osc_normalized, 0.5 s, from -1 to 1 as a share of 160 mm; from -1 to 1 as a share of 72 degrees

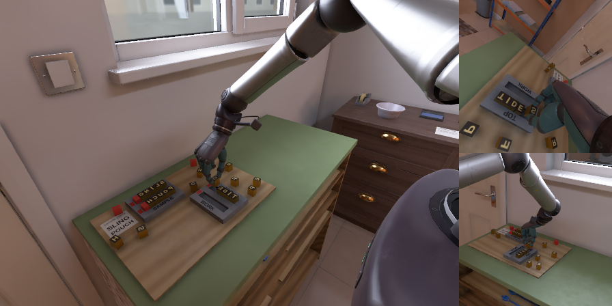R 587 -36 931, 0 -1 -100, -8 100 -1, 8, tips 15 30 124, 16 62 125, 7 45 63, -10 42 56, -22 42 51. Base. Camera 140 307 1361, 63 -57 -52, -68 -73 -2

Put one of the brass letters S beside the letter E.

[-0.033, -0.002, -0.140, 0.000, 0.000, -0.003, 1.00, 0.000, 0.000, 0.000, 0.000, 0.000, 0.000, 0.000, 0.000, 0.000, 0.000, 0.000, 0.000, 0.000, 0.000, 0.000, 0.000, 0.000, 0.000]
